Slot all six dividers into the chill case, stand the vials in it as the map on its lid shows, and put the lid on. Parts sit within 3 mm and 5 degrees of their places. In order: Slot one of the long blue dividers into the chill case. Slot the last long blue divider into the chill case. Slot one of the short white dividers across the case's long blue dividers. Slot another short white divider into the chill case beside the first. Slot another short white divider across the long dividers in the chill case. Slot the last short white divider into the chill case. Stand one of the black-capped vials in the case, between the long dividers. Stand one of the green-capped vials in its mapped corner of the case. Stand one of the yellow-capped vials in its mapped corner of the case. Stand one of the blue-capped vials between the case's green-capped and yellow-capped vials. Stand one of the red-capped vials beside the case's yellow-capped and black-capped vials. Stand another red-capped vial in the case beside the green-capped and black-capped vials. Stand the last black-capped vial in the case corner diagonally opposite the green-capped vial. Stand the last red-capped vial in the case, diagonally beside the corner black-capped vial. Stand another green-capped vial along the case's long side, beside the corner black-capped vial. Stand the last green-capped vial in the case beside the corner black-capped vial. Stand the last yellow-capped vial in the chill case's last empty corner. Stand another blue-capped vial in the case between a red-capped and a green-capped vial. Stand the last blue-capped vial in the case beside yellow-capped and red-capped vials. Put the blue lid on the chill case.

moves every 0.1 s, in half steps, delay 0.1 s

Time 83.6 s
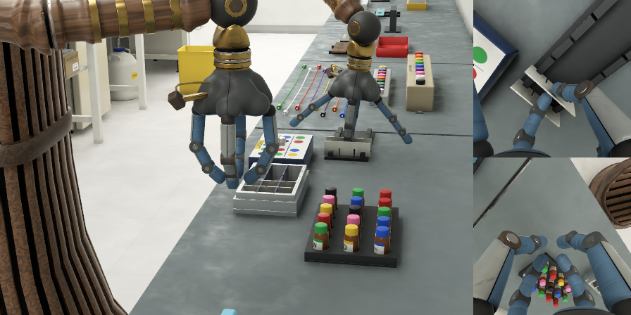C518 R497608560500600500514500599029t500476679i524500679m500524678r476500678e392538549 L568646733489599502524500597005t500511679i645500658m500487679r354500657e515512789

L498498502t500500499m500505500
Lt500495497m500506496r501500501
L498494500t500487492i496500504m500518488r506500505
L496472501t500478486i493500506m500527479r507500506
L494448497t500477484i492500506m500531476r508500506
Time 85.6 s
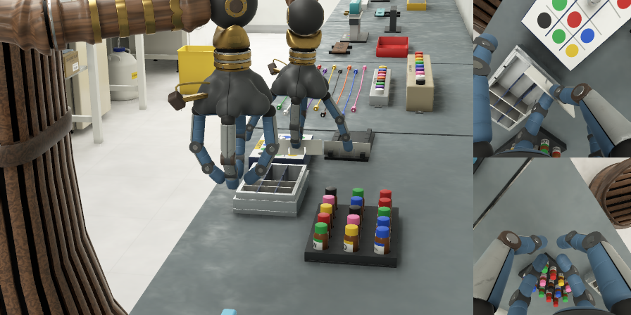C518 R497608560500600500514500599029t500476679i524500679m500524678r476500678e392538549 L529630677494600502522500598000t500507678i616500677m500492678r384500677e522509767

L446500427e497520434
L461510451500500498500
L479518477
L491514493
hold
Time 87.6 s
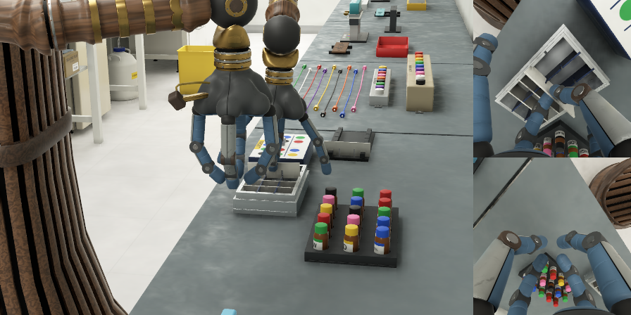C518 R497608560500600500514500599029t500476679i524500679m500524678r476500678e392538549 L517638661493600497520504598000t500507678i616500677m500492678r384500677e519518755

L502522502
L500522502500500502500
L500518502
L500514502e498504486
L498508502500500498500
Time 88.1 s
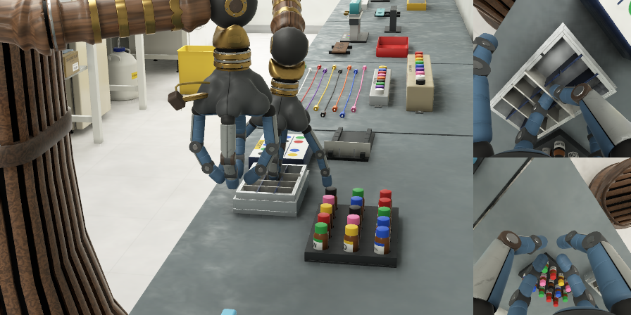C518 R496608560500600500514500599029t500476679i524500679m500524678r476500678e392538548 L518644661489599498520504598000t500507678i616500677m500492678r384500677e517521753

L498502502
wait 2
L498502502t500489493m500517489
Lt500501500m500501500
Lm500499500
L498504502t500501500m500498500
Lt500501499m500498499
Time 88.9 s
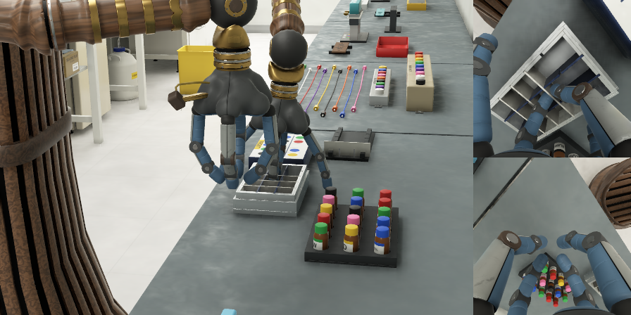C518 R496608560500600500514500599029t500476679i524500679m500524678r476500678e393538549 L518645661489599498520504598000t500510679i616500677m500490679r384500677e517521752

Lt500502499m500498499
Lt500505500i512500493m500495500r488500494
Lt500506500i517500491m499493501r483500491
Lt500504501i517500490m499492502r483500490
L498494502i516500489m499492503r484500489
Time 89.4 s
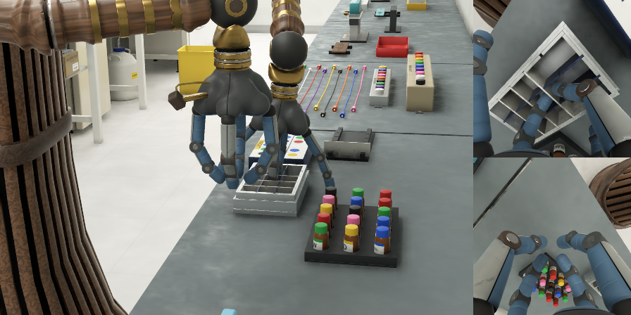C518 R497608560500600500514500599029t500476679i524500679m500524678r476500678e392538549 L518646661489599498520504598007t500514678i625500672m500488677r375500672e517521752

L498470502i514500489m499492503r486500489
L503444508m500494503
L518430526i506500495m500501501r494500495
L535432548i503500498m500504500e522452545
L550458570502502502500
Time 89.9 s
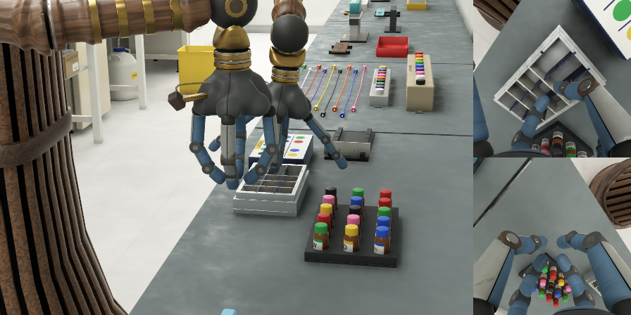C518 R497608560500600500514500599029t500476679i524500679m500524678r476500678e392538548 L519635663490599498520504598017t500516679i644500659m500480680r356500659e520516757

L560486585
L565498588e499484555
L566498588502502500500e499480549
L564500586e496484545
L564500586502502500500e496486541
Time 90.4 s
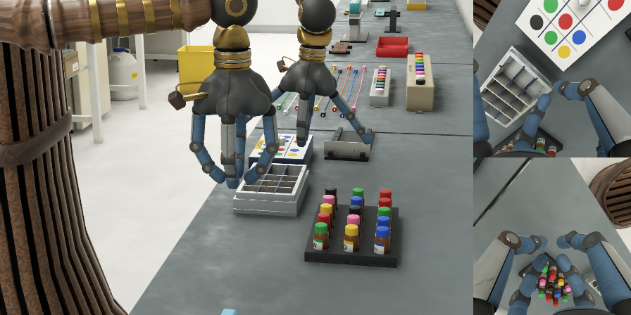C518 R497608561500600500514500599029t500476679i524500679m500524678r476500678e392538549 L536630685489599499522503598013t500516679i646500658m500484679r354500658e521508774

L565498588504502499500e495488537
L565498588e495488535
L565498588e494490533
L564500586502500500500e493494525
L557510579e492504515
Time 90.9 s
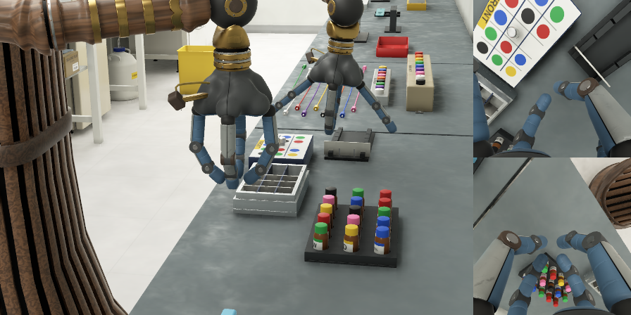C518 R497608560500600500514500599029t500476679i524500679m500524678r476500678e392538548 L555630709489599501523502597013t500516679i646500658m500484679r354500658e520504786

L547524566502502498500e492514503
L528538541e494524489
L510542517
L501528504
hold
